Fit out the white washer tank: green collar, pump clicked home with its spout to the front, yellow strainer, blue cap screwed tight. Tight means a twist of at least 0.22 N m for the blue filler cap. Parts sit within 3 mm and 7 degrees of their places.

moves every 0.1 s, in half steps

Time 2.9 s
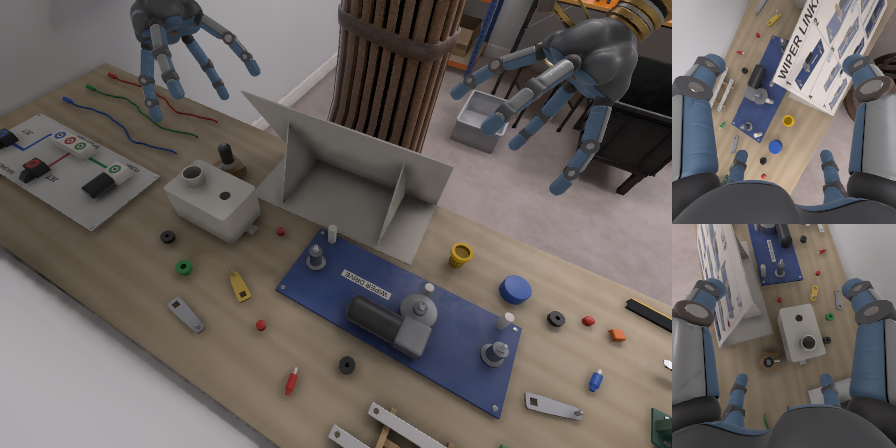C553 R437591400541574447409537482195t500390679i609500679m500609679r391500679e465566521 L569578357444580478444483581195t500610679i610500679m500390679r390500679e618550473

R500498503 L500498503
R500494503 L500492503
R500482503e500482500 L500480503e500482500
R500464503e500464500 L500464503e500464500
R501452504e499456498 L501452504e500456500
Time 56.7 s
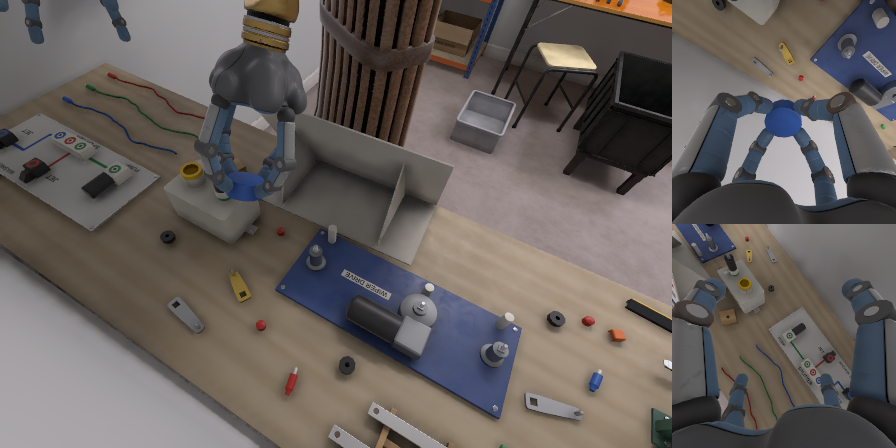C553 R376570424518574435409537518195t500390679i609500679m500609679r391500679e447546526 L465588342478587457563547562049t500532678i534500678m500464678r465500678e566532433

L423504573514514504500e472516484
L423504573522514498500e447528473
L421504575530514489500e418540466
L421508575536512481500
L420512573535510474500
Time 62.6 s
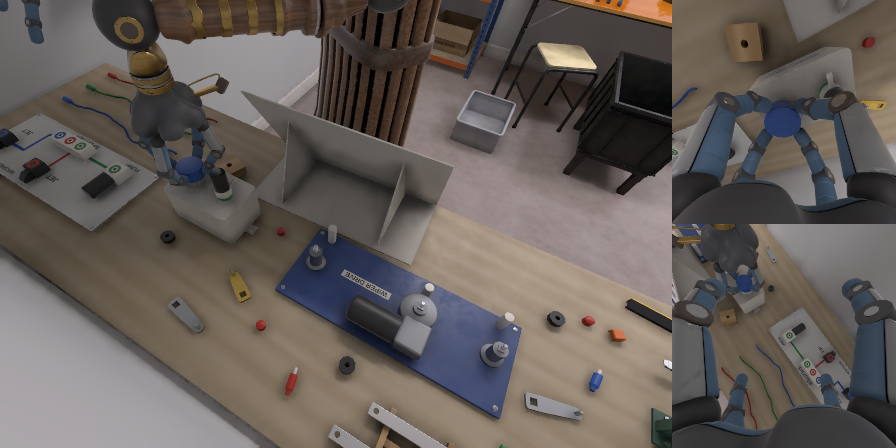C553 R376570424518574435409537518195t500390679i609500679m500609679r391500679e447546526 L427620380500600500599500485054t500535679i537499678m500461678r463499679e523546421

L501498502t500503500i503500500m500498500r497500500e498500491
Li503500500m500497500r497500500
Li501500500m500498500r499500500
L500492500t500503500r499500500
L498484501i501501500m500501500
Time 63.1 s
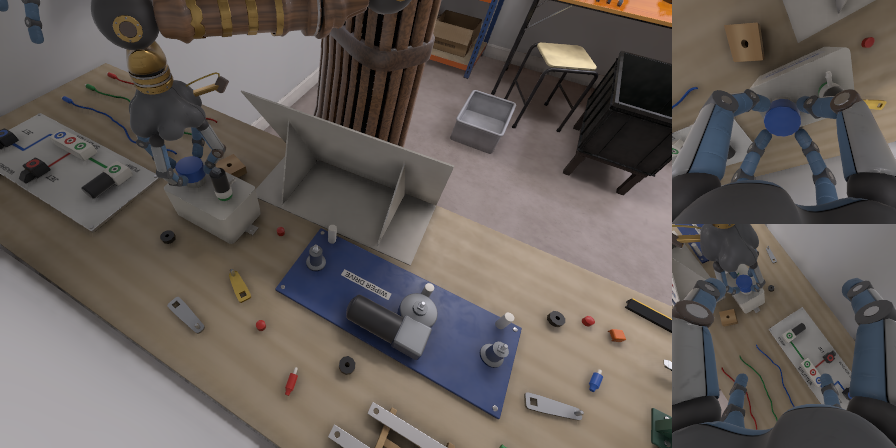C553 R376570424518574435409537518195t500390679i609500679m500609679r391500679e447546526 L427619380500600500599500485060t500539679i539499678m500459678r461499678e523546419

L498476504r499501500
L500472503t500501500
L500480503t500501500
Lr499500500
L501498502
hold
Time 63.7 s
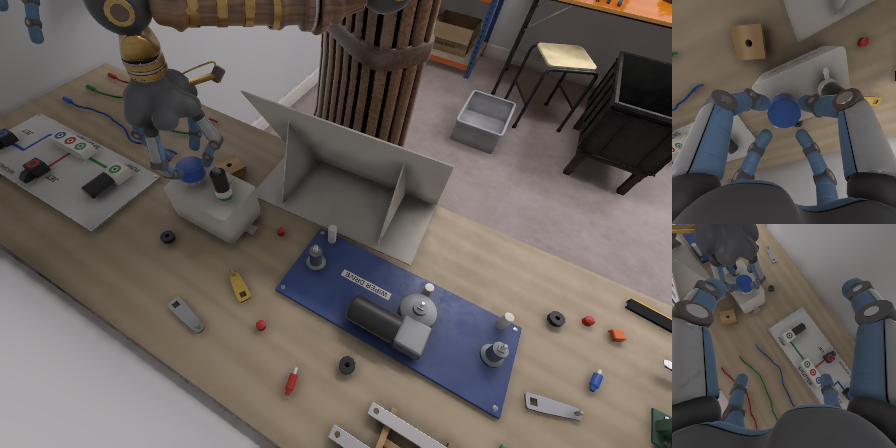C553 R376570424518574435409537518195t500390679i609500679m500609679r391500679e447546526 L426615380500600500599500485061t500541679i540500678m500460678r459500679e523546419

Lm500499500
L501498502500478500500t500494500i495500500m500505500r506500500
L501498502500442500500t500489500i489500500m500510500r511500500
L501498502500422500500t500490500m500510500
L501500502500416500500t500494498i491500497m500508497r509500497
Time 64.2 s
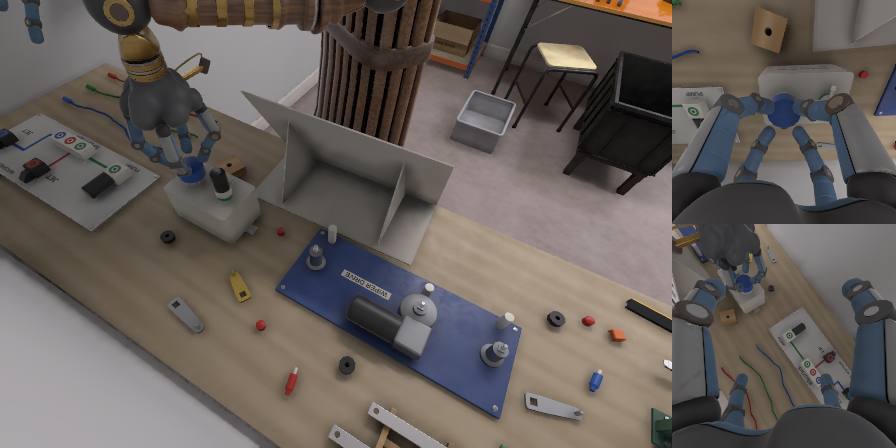C553 R376570424518574435409537518195t500390679i609500679m500609679r391500679e447546526 L426615380500600500596500530042t500530679i531500678m500468678r469500679e522546421

L501500502500416500500t500480489i471500484m500529485r529500484
L503498500500416500500t500499500i500499500m500500501r501500500
L501498502500416500500t500490496i486500494m500514494r514500494
L501498502498416501500t500510506i514500508m500487508r486500508
L501508502498438501500
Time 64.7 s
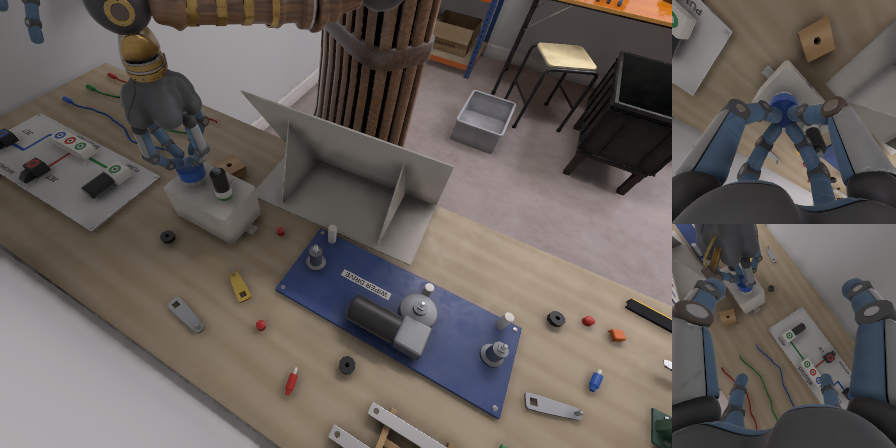C553 R376570424518574435409537518195t500390679i609500679m500609679r391500679e447546526 L426615380500600499546500589026t500524677i521500675m500478676r479500675e521547423

L503520503500474500500
L503518500500522500500
L504514502500566500500
L504514502502590499500i504500502m500496502r496499502
L503514500502598499500i505500502m500495502
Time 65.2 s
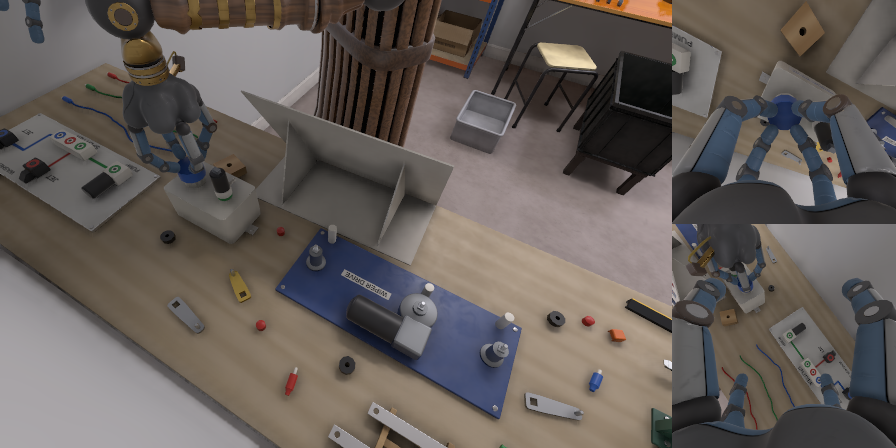C553 R376570425518574435409537518195t500390679i609500679m500609679r391500679e447546526 L426616380500600499573501568035t500529679i526500677m500474677r473501677e521546422

L503514500502600499500i505500503r495499503
L504514502502600499500i506499503m500493503r495498503
L504514502499600498500r494498503
L504514502499600498500i507499504m500492504r493498504e506498485
L503514500502598499500m500491504r493497504
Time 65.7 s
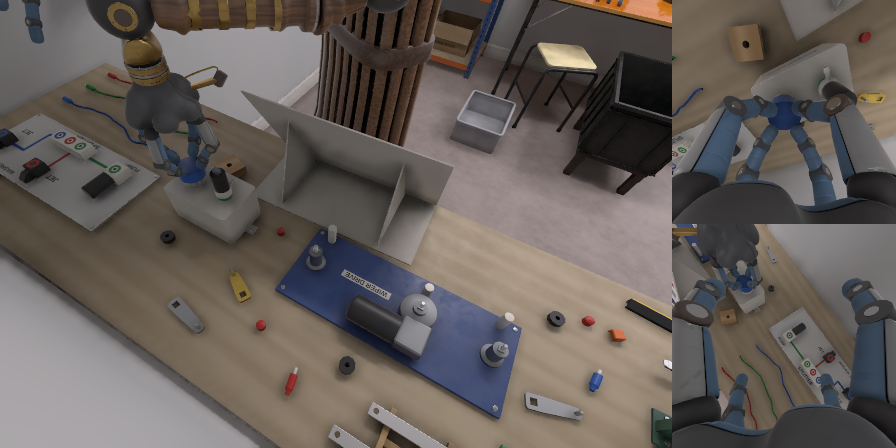C553 R376570424518574435409537518195t500390679i609500679m500609679r391500679e447546526 L426616380500600500596500472036t500529679i526500677m500474678r474501678e523546420

L503514500502598499500i508500505r492497504
L501514502499600498500m500491504
L501516502499600498500i509500504m499490504r490498504
L501516502500598500500r490498504
L501516502500598500500i510500504m499490504
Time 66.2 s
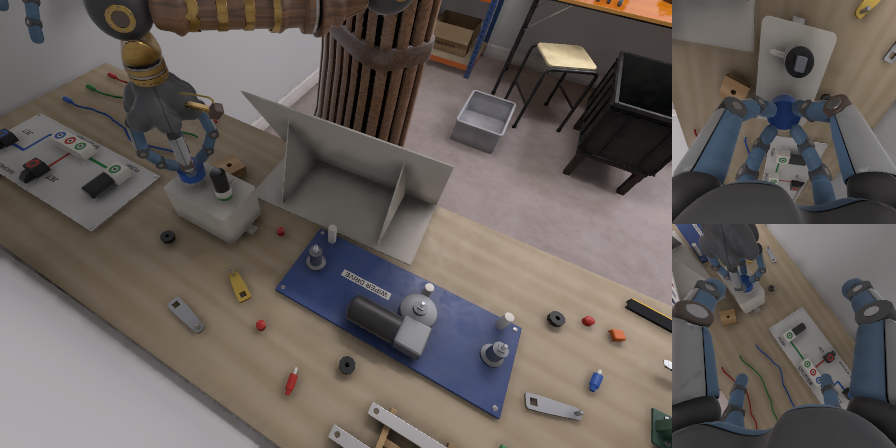C553 R376570424518574435409537518195t500390679i609500679m500609679r391500679e447546526 L426616380500600500536500407037t500529679i527499678m500473678r474500678e523546417

L503516503498600501500i510501504m499490504r489498504
L503516503498600501500i511501504m499489504r488498504
L503516503499598498500e506498479
L503516500499598498500i511501505r496500502
L503516500498600501500i511502505m498489505r505501498
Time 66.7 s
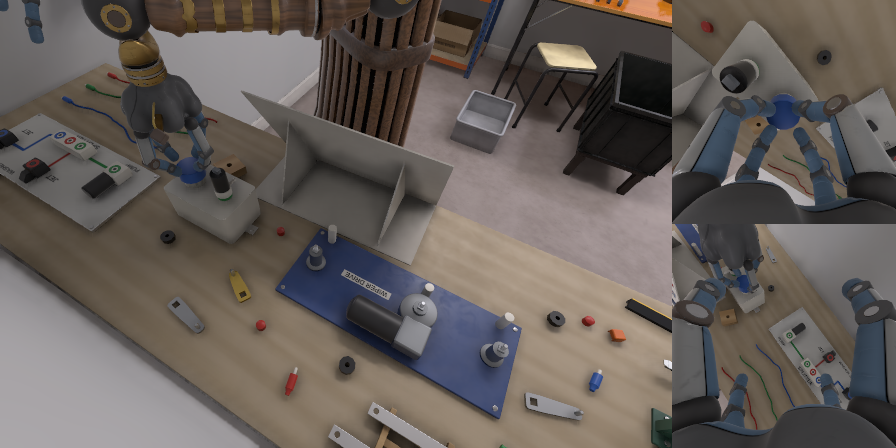C553 R376570424518574435409537518195t500390679i609500679m500609679r391500679e447546526 L426617380501600500454500411038t500529679i529498678m501472678r463498682e524546413

L506514501500596503500m498489505r507502498
L506506501501566502500i511504505m498489505r506501498
L504496499501524502500m498488505
L502494499500472503500m500501499
L501496502500426503500i498500499m501508497
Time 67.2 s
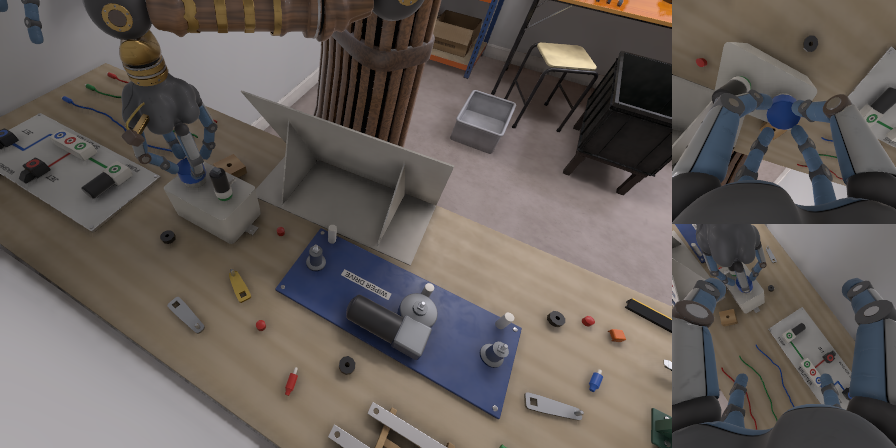C553 R376570424518574435409537518195t500390679i609500679m500609679r391500679e447546526 L426616380500600500431500428046t500529679i539502683m499464682r470500679e525545411

L503496503498406501500i492499497m501508497
L503498503500402500500i492498497m501505498
L500498503500402500500i495499498
L500498503500404500500
L501500502500406500500
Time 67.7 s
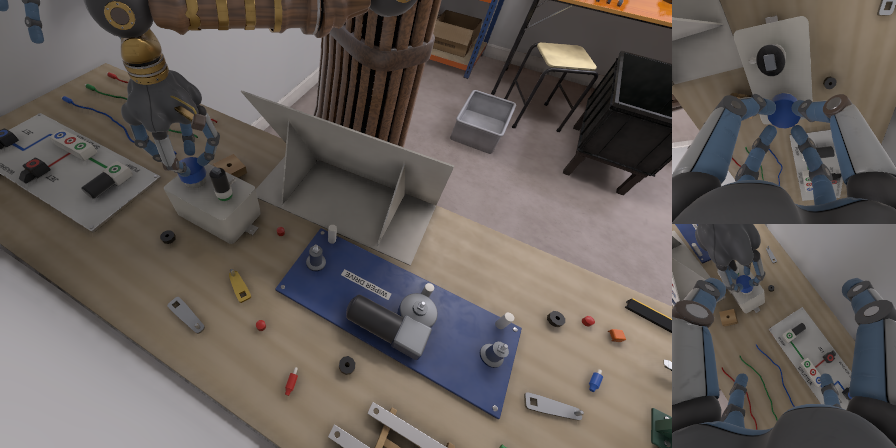C553 R376570424518574435409537518195t500390679i609500679m500609679r391500679e447546526 L426616380500600500517500401039t500529679i530500679m500470679r471500679e524546416

L503500500500406500500
L501498502500406500500
L501498502500406500500
L501500502500406500500
L501500502500406500500
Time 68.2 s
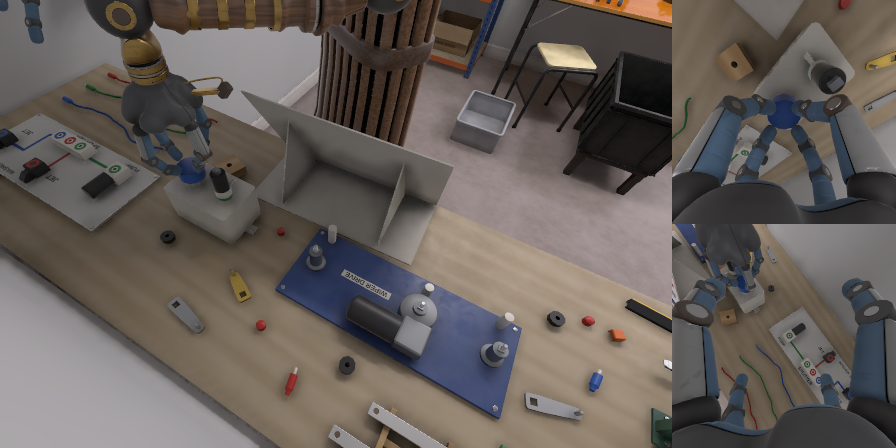C553 R376570424518574435409537518195t500390679i609500679m500609679r391500679e447546526 L426616380500600500588500453039t500529679i530500679m500470679r471500679e523546419

L501498502500406500500
L501498502500406500500
L501500502500406500500
L501500502500406500500
L501500502500406500500
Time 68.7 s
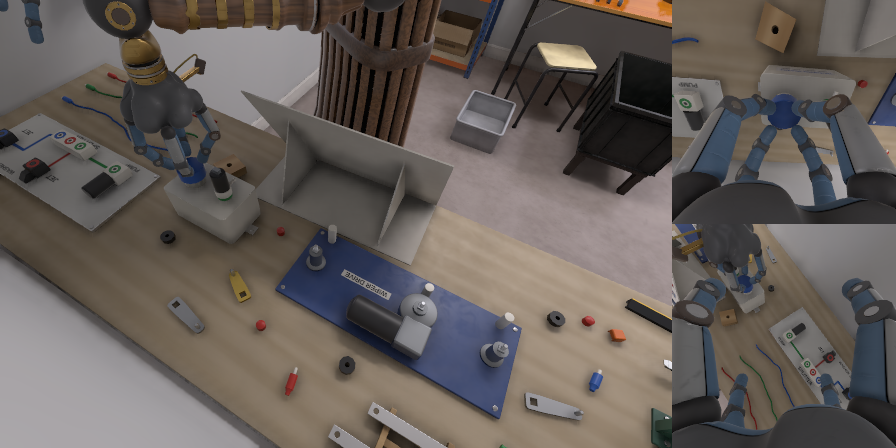C553 R376570424518574435409537518195t500390679i609500679m500609679r391500679e447546526 L426616380500600500591500541039t500529679i530500679m500470679r471500679e521546422

L503500500500404500500e500500500
L504498502498406501500
L503498503498406501500
L501500502501406502500
L500500500501406502500
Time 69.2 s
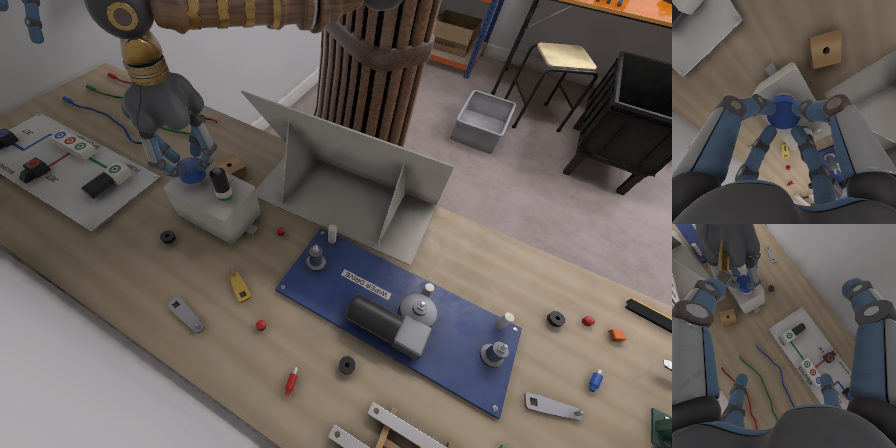C553 R376570424518574435409537518195t500390679i609500679m500609679r391500679e447546526 L426616380500600500523500597039t500529679i530500679m500470679r471500679e521546423

L501498502500406500500
L501498502500408500500
L501498502500438500500
L501498502500476500500
hold
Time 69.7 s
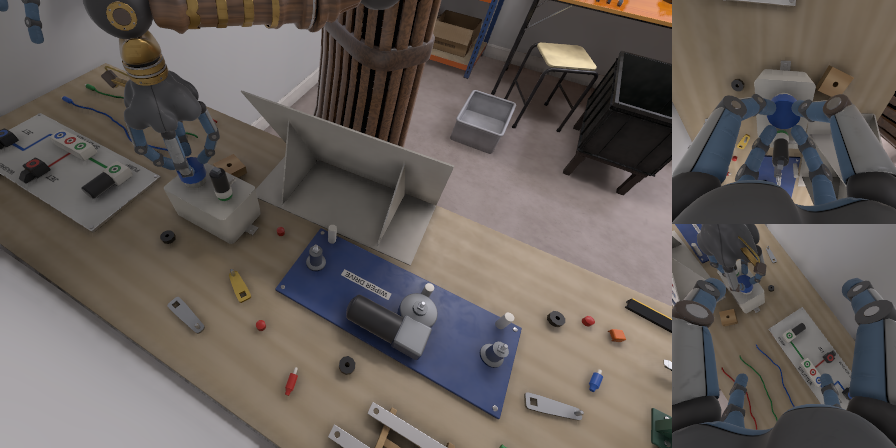C553 R376570424518574435409537518195t500390679i609500679m500609679r391500679e447546526 L426616380500600500468500595039t500529679i530500679m500470679r471500679e520547424

hold
L501510502
L501518502498508501500
L501514502498542501500
L501512502500578500500
